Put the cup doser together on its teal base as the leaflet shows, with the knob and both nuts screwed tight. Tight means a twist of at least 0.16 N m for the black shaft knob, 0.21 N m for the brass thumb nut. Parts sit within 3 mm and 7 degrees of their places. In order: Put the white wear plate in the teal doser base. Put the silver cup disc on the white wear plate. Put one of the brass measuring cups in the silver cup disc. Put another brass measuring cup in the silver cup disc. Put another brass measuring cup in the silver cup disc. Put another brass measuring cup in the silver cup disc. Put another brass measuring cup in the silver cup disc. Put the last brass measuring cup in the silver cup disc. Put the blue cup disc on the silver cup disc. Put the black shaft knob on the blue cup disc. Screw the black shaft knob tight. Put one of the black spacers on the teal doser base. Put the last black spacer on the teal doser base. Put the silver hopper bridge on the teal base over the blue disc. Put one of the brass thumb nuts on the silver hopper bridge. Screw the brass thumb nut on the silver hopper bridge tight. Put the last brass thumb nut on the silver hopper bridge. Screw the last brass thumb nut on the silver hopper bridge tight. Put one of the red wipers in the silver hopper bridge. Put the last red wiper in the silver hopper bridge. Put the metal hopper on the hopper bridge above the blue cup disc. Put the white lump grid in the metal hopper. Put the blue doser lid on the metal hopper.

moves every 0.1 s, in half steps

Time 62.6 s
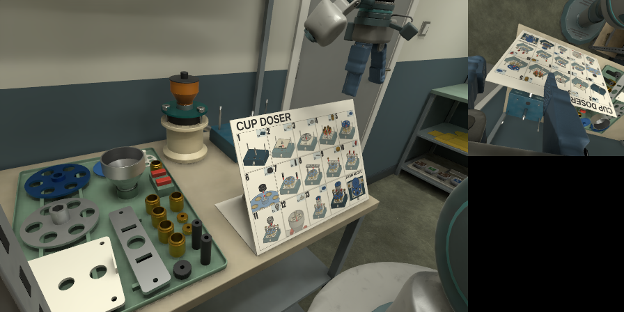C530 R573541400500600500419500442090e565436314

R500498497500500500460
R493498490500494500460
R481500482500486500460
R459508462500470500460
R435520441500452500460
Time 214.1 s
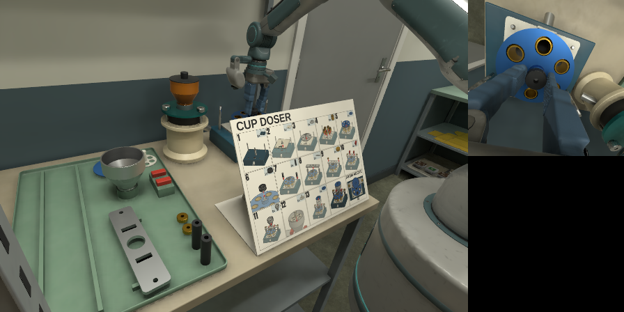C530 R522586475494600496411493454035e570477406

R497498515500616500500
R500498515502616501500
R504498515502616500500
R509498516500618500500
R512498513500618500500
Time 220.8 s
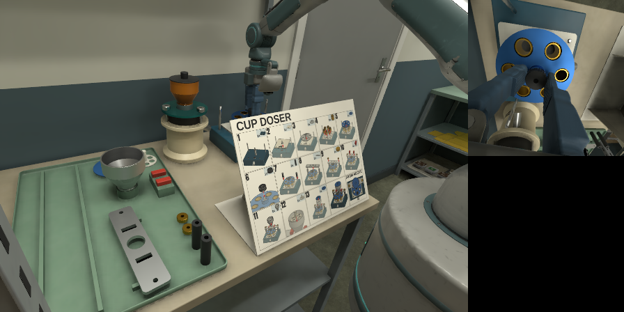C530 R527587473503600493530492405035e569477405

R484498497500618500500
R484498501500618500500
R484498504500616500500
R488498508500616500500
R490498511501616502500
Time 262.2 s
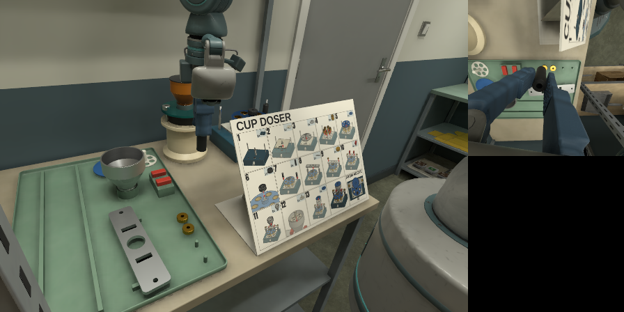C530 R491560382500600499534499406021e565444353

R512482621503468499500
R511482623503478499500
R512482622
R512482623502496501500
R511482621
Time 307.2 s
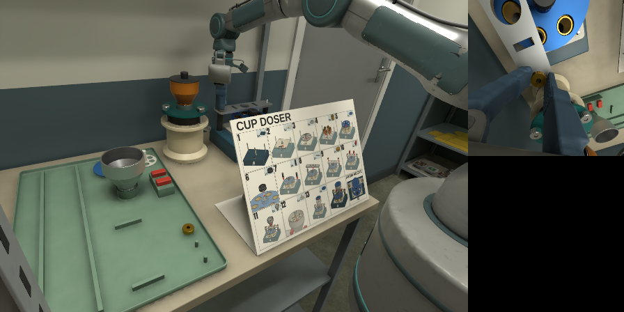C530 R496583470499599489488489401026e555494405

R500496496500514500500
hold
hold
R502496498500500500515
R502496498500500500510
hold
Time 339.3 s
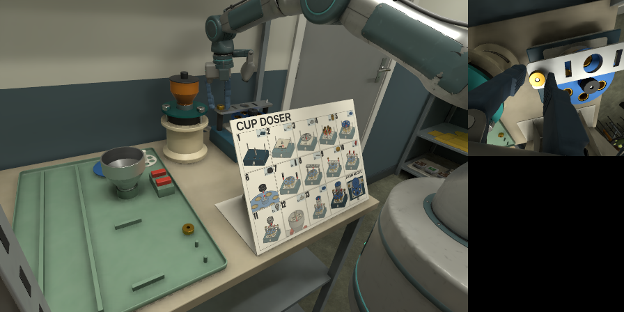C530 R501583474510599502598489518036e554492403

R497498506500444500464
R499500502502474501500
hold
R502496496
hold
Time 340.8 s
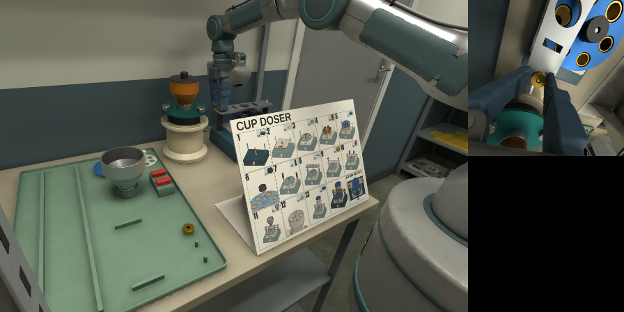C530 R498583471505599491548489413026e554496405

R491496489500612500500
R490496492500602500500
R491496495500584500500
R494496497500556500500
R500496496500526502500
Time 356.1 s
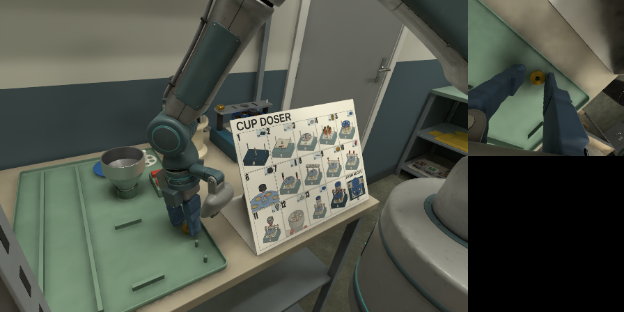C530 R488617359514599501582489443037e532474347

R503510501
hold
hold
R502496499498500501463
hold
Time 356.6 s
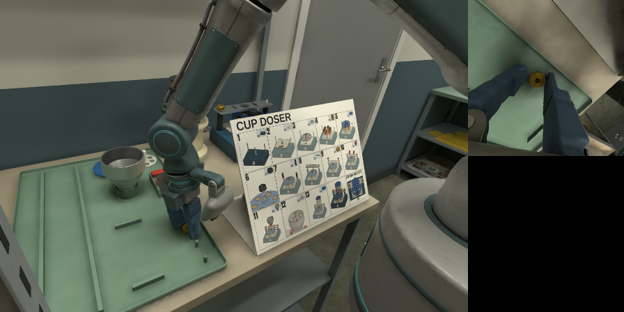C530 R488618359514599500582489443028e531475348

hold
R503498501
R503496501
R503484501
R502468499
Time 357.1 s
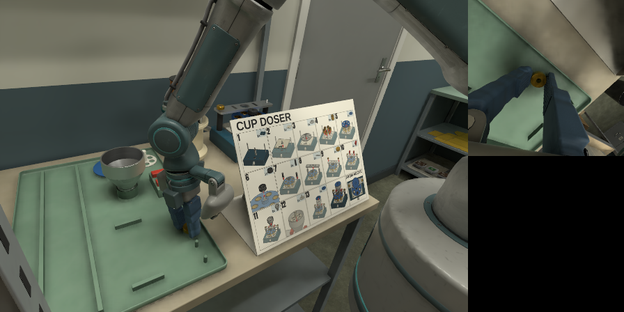C530 R488617359513599500582489443026e532474348

R502450499
R504442499
R503452501
R502468499
hold
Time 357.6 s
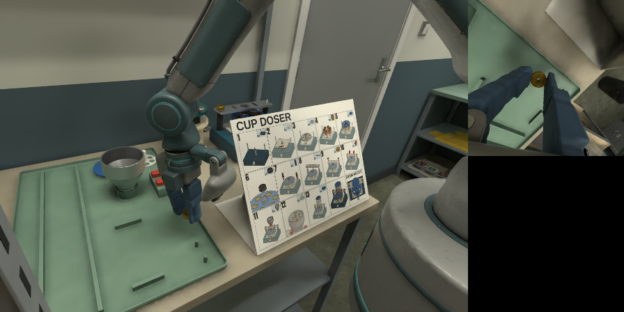C530 R488606359513599500582489443026e537467347

R502492499
hold
hold
R503480501
R503458501
R503422501
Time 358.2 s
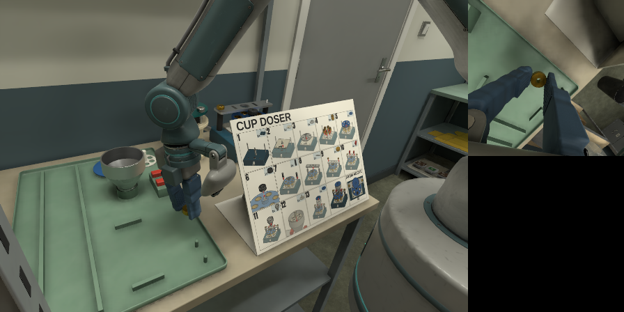C530 R488602359514599500582489443026e539464346

R503394501
R502374503
R506372513
R512384543
R516404574501498497500
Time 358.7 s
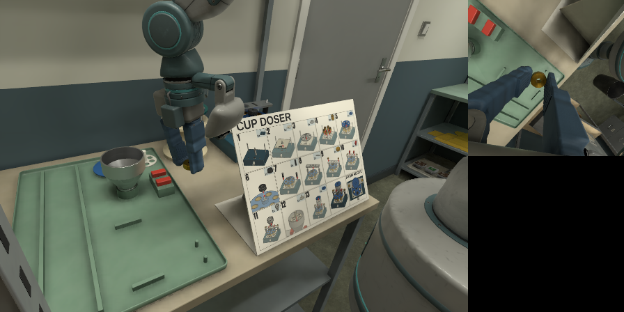C530 R489572363513599500582490444026e554450345

R522440604
R525474620
R529496627
R530502629
R535506628
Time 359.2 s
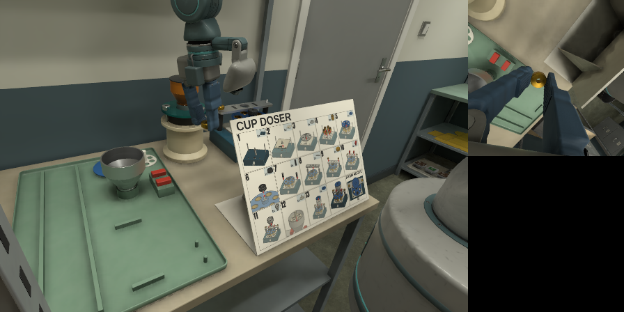C530 R495565394514599500582488444026e559450358

R538506626501498502500
R542506625
R545504626
R548506624
R549506623
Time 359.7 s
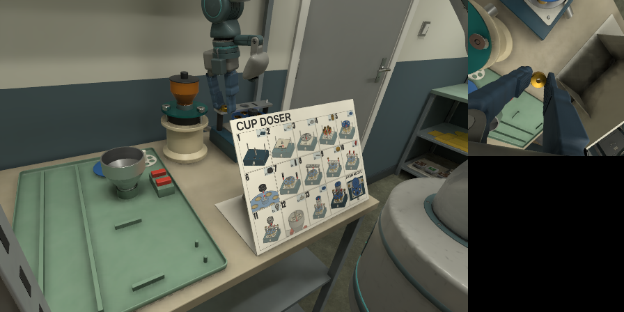C530 R506567427513599499583488445026e561455375

R551506622502500499500
R551506622502498499500
R555508621
R558506620
R561506618
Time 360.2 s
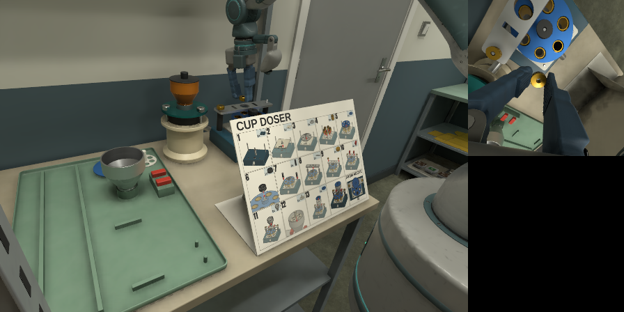C530 R521569463514599499583488446026e567468395

R565506615
R568506613
R568506611
R567506609502498499500
R562508600
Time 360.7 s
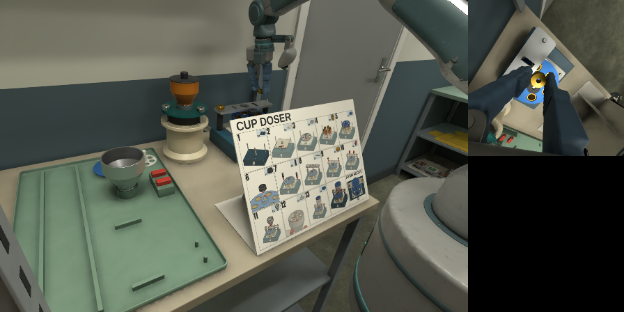C530 R537570490514599499583488446026e572481409

R547522574
R530536545
R513536518
R504526502
R500510496
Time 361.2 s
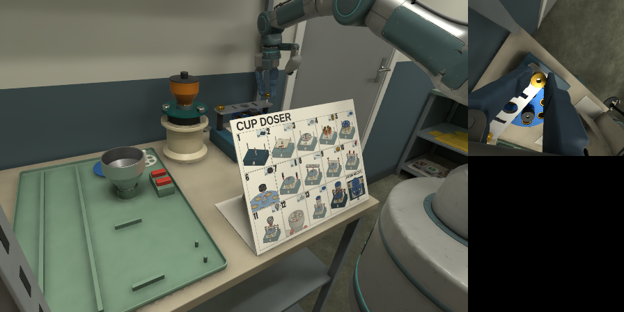C530 R545578502514599500583488446026e575493417

R500502496
hold
hold
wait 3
R499496494
R497498492
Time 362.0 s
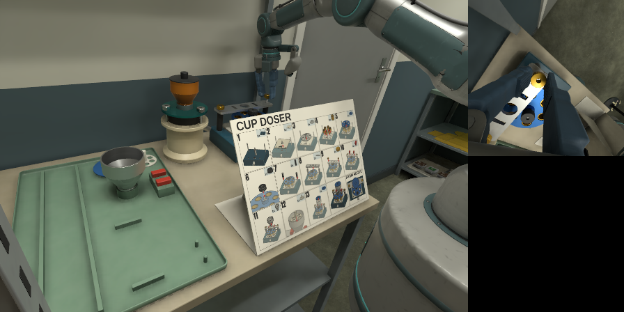C530 R544579501514599500583488446026e574493417

hold
hold
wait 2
R502496496
hold
hold
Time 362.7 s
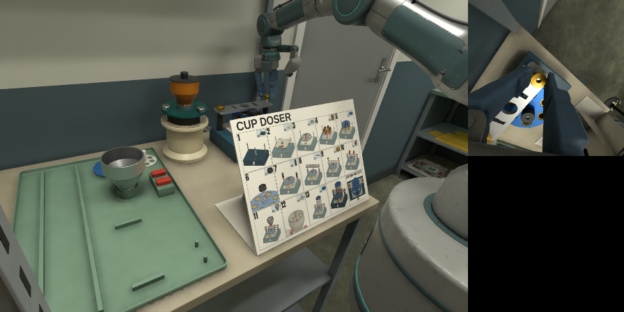C530 R544579501514599500583488446026e574493417

hold
R501502497
R502506496
R502510496
R502510496
R501510497
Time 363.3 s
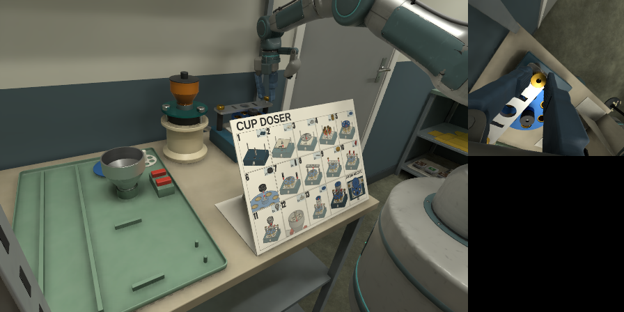C530 R544581501514599500584488446026e574493417

R501508497
hold
hold
R499500494500528500500
R496498490500560500500
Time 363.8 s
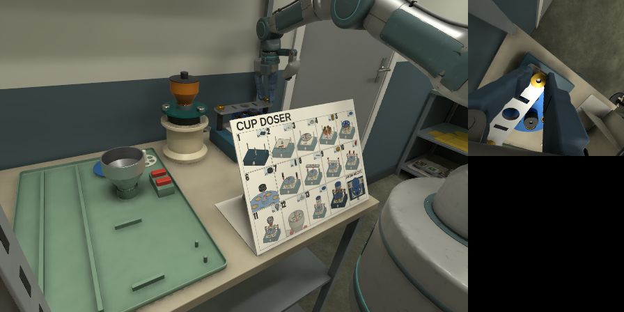C530 R544582500514599497571488430026e574496418

R492496489500590500500
R489496488500608500500
R487496491500616500500
R485498494500618500500
R486498497502620500500
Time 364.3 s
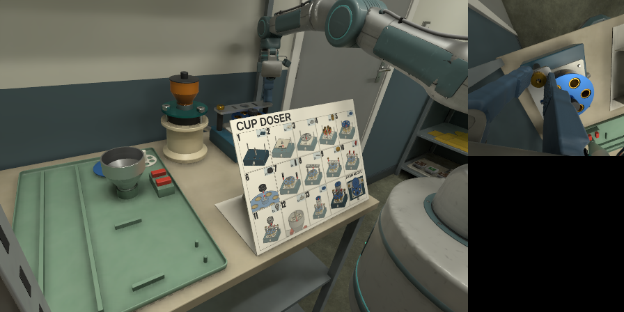C530 R541582499507599486487487402026e575505421

R486498500502620500500
R486498503502618500500
R489498505501618502500
R491498507501618502500
R494498511500618500500
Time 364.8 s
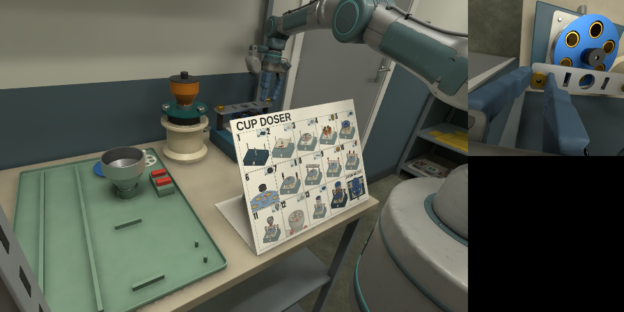C530 R538582501491599488407487466026e578502422

R496498512500618500500
R499498512500614500500
R502498510502598500500
R503498506502576500500
R503498503500544500500
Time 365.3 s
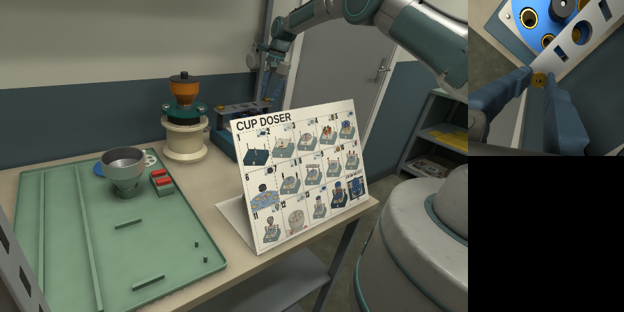C530 R538582504485599499414487550026e581492419

hold
hold
R501498497
R501498497502498499514
R501498497502498499510
R501498497500500500500
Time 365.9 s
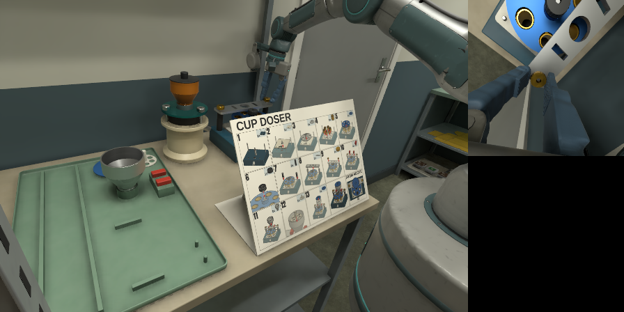C530 R538582504485599499415487552037e581492419

hold
R500496496500496500500
R497494495503472498500
R495494491507444496500
R495494485509416496500
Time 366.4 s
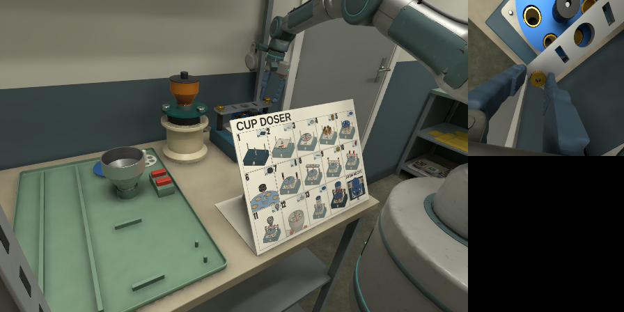C530 R538582504486599498407488534036e580493419

R496496482509396497500
R501496482508388499500
R505496482504388500500
R509496482502386500500
R512498484500386500500
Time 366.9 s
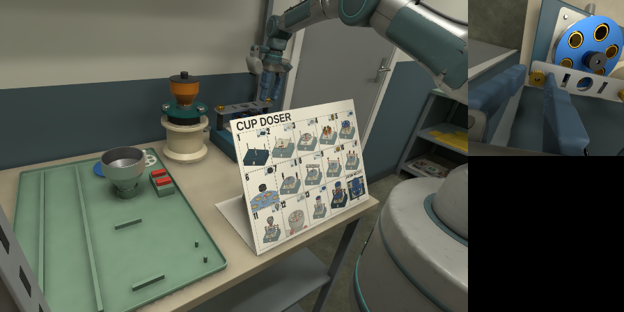C530 R538582500491599493421489439036e579493419

R514498485500386500500
R515498490500386500500
R516498492500386500500
R517498495500386500500
R518498499500386500500
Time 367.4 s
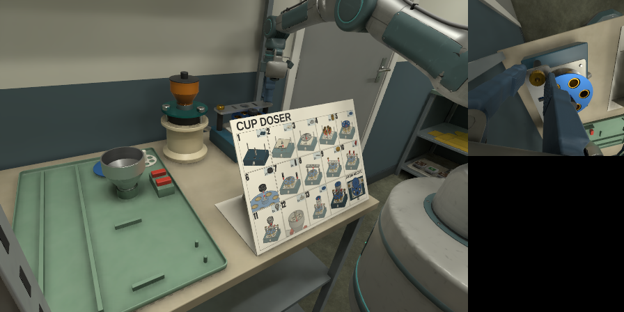C530 R542582499501599489514489402036e577496420

R516498502500386500500
R513496505501386498500
R510496506501390498500
R506498508500406500500
R503500508500426500464
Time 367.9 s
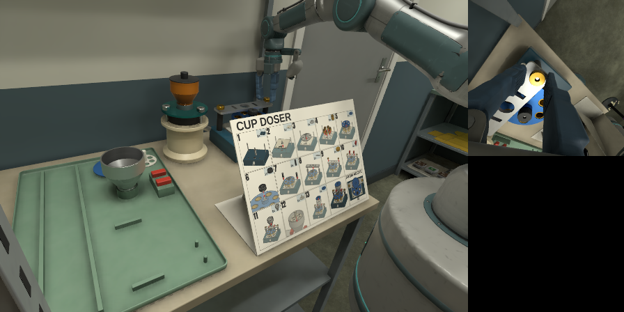C530 R545582501509599495590489458036e576496419

R499500503502458499500
R499496498502486499500
hold
R499496496500506502500
R499496494500530502500
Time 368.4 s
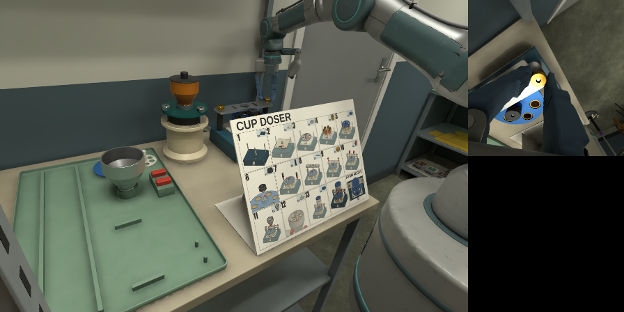C530 R545582502510599497595489472027e576496419

R497496490500558500500
R495496487500586500500
R491496487500608500500
R489496488500618500500
R487496491500618500500
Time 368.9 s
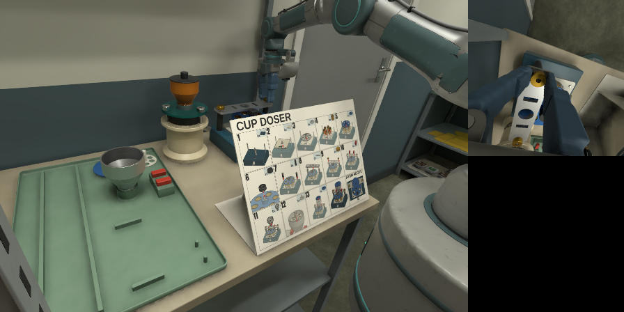C530 R543582500505599490548489413027e577498420

R486496492500616500500
R487496496500616500500
R486496499500618500500
R486496502500618500500
R487496505500618500500
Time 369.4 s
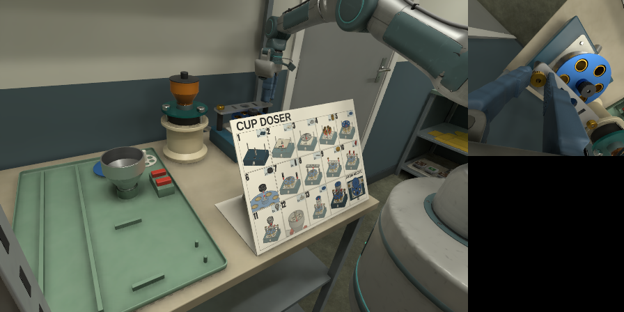C530 R539582500494599491446489417027e578496420

R491496508500618500500
R493496510500616500500
R495496511500616500500
R500496513500618500500
R503496510502614498500
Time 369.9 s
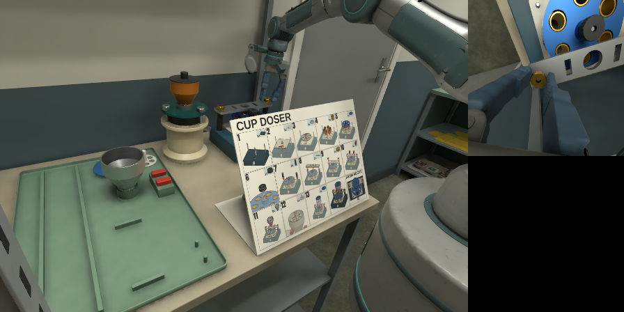C530 R538582503489599501402489519027e579490418

R503496508502598498500
R504496505500576500500
R503496501500544500500
hold
hold
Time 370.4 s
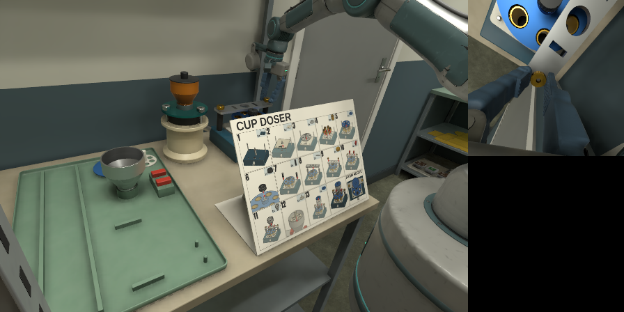C530 R538582505491599506421489560027e579488417

hold
R500496497500500500514
R500496497500500500509
hold
hold
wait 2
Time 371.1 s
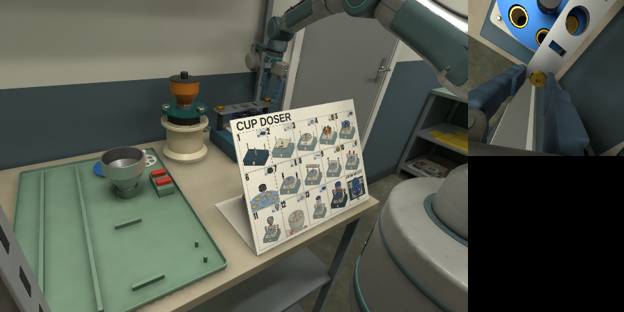C530 R538582505491599506421489560036e579488417

R499498496500484500500
R495496494500456500500
R492496489500426500500
R494496485500402500500
R498496482500388500500
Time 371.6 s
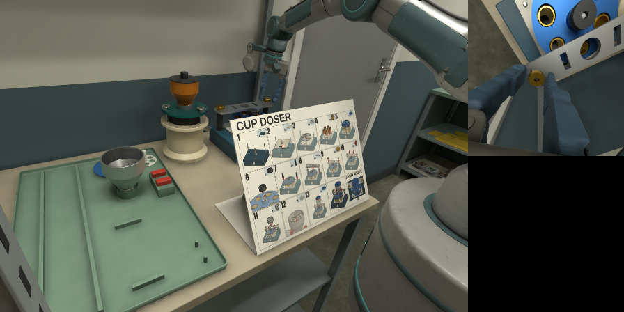C530 R537582503490599499401490495036e579491418

R503498479500384500500
R507498478500382502500
R510498480499382502500
R513496484500382500500
R513498488500384500500
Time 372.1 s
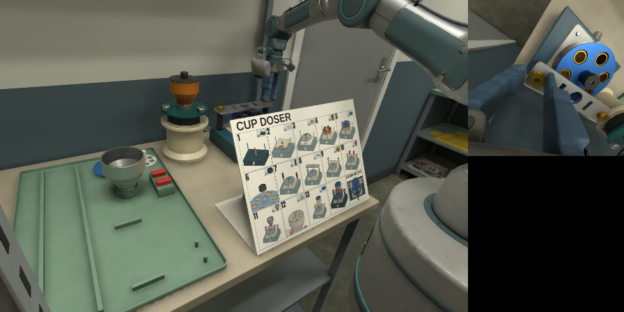C530 R539582499494599491449489415036e578494419

R516498491500384500500
R519498493500382500500
R518496496500382500500
R516498500500384498500
R514498503502384498500
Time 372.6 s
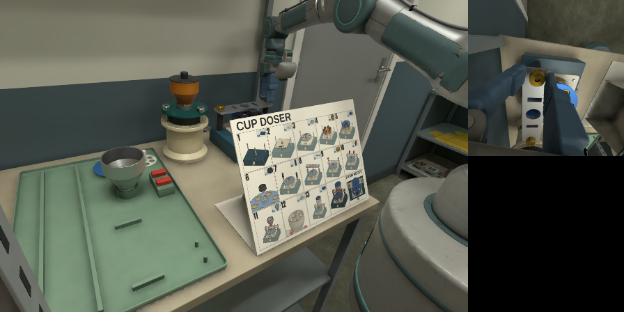C530 R544582499506599491559489420036e577497419

R515498507502382501500
R510496507500392500500
R502498509502412499500
R499498505502440499464
R500498500
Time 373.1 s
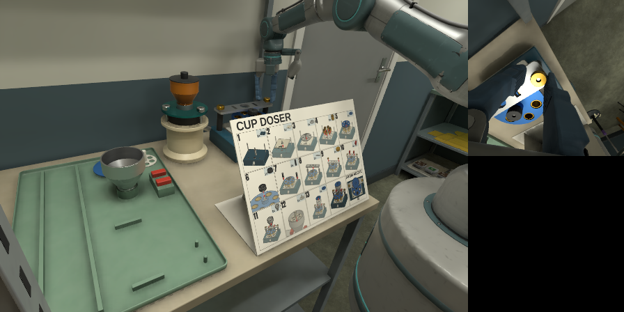C530 R545582502510599497596489475036e576495419

R500496500500494500500
hold
hold
hold
hold
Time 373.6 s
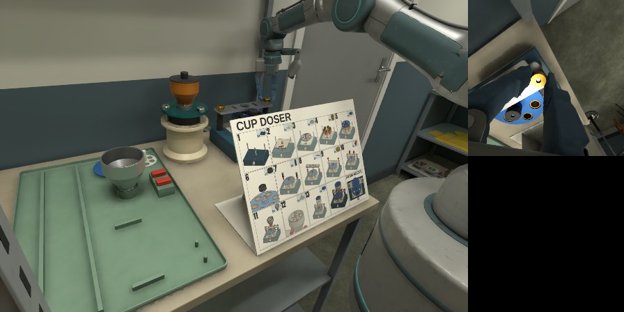C530 R545582502510599497596489475026e576496419

hold
R500498494500516500500
R499498490500544500500
R496498487501574502500
R494498485500598500500
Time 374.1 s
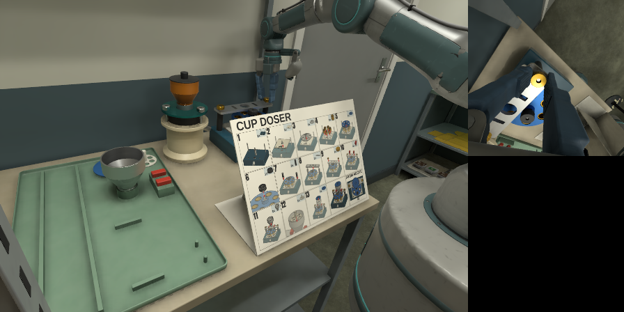C530 R544582501508599494580490440026e576497419

R491498485500612500500
R488498487500616500500
R485498490500616500500
R485498494500616500500
R484498497500618500500
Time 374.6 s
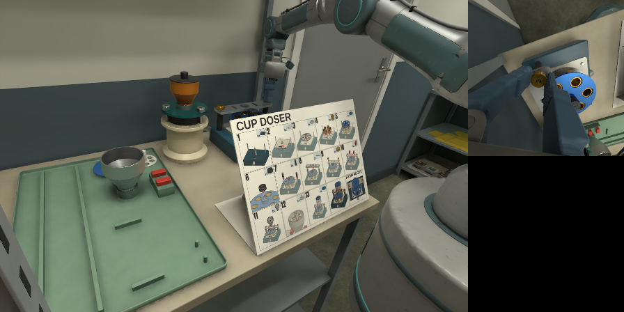C530 R541582499499599489486489402025e577498420

R484498500500618500500
R486498503500616500500
R488498506500616500500
R489498509500618500500
R492498509502618501500
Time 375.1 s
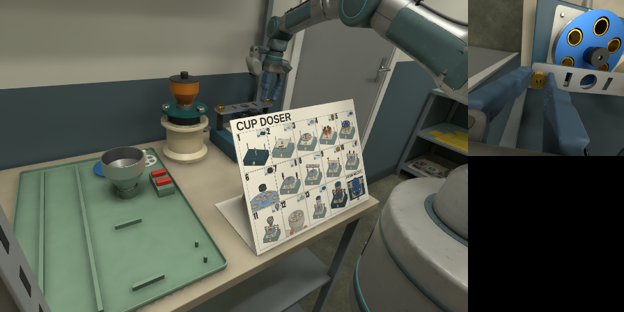C530 R538582501490599495406489466025e579494419

R497498512502616501500
R499498512500616500500
R502498512500606500500
R503498507502588500500
R504498505502560499500
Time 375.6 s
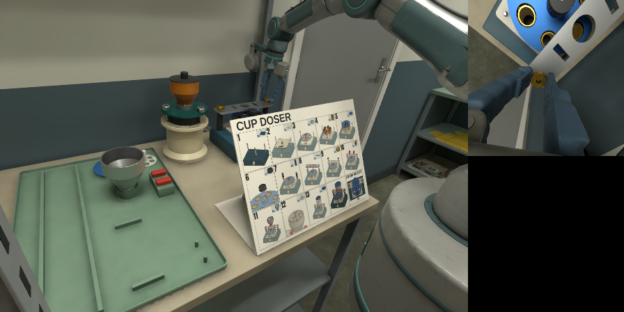C530 R538582504491599505417489555025e579489417

R501498502502528499500
hold
R499498498500500500500
hold
hold
R500498500500500500515
